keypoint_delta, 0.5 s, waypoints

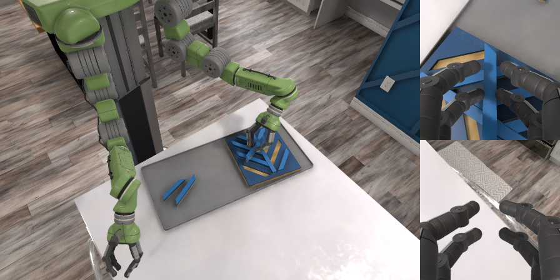R -257 991 253, -6 67 -74, -100 0 8, 22, tips 18 -19 147, 18 19 147, -18 18 146, -18 -18 147. L 190 1017 733, -42 74 -52, -78 -1 63, 21, tips 18 19 146, 18 -19 147, -18 -13 145, -18 14 145. Base. Camera 1108, 1 80 60, 100 -1 0

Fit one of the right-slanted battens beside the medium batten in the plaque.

R500500500504500500495500501t500500500i500500500m500501500r500499500 L570504518532500471534500491t500500500i500500500m500517492r500483492 B500500500
